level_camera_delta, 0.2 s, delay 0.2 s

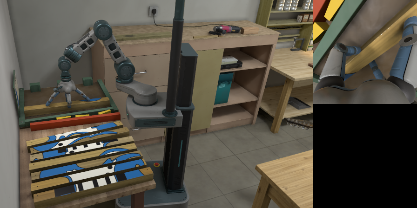R -485 893 1538, 0 100 0, -38 0 92, 38, tips 0 -28 156, 120 0 141, 0 29 157, -119 0 142. Base. Camera 1770, 3 49 87, 100 -6 0

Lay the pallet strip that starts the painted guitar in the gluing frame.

R516503463500499500486t500524487i493500505m500461477r507500505 B500500500
